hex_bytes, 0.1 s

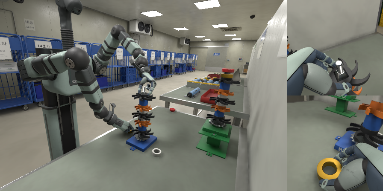R -75 423 740, 27 78 56, 88 2 -47, 28, tips 12 13 104, 13 68 105, 5 37 53, -8 35 47. L 11 170 646, -33 79 -52, -85 -1 53, 25, tips 14 -13 105, 13 -63 105, 5 -38 53, -8 -36 47. Base. Camera 437, 1 27 96, 100 -4 0

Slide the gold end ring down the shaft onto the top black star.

8727CF798800800800D8080080080080080080080080080080080C8027FA8027F4800800800B4F8068338067FA7C0807800800800800800800800800800
